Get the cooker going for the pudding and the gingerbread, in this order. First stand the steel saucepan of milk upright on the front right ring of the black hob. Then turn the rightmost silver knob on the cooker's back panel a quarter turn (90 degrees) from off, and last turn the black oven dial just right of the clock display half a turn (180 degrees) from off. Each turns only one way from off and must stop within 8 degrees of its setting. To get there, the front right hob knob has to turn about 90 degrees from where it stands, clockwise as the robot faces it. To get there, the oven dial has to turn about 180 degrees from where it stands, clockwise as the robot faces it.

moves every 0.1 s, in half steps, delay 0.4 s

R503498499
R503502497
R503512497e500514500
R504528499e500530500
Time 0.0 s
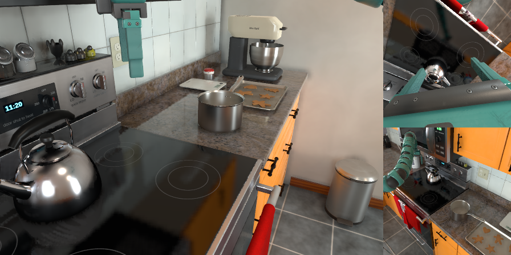C526 R473529373500600500530500405110e524471391

R504542499e497548501
R503552499e500554500
R503558497e500556500
R504552499e499552502
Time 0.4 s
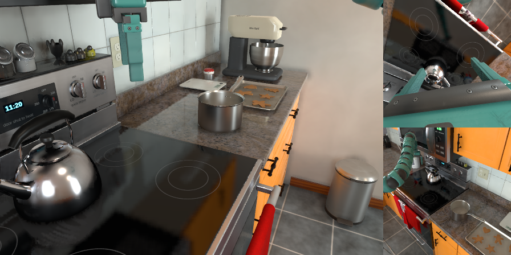C526 R473533373500600500530500405110e525474391

R504546499e500548500
R503544499e500546500
R503542499e497548501
R503542499e497548501
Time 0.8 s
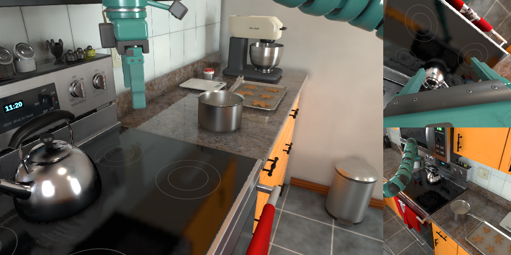C526 R473545373500600500530500405110e525486391

R503536499e497542501
R503522497e498528499
hold
Re499504502
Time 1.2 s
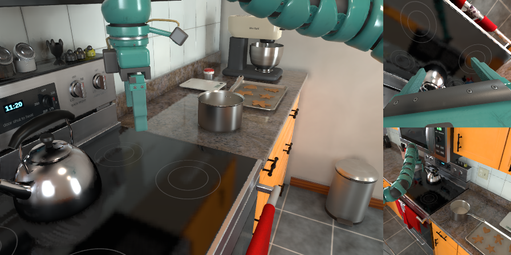C526 R473555373500600500530500405110e525496391

hold
hold
hold
R477526507501494509460
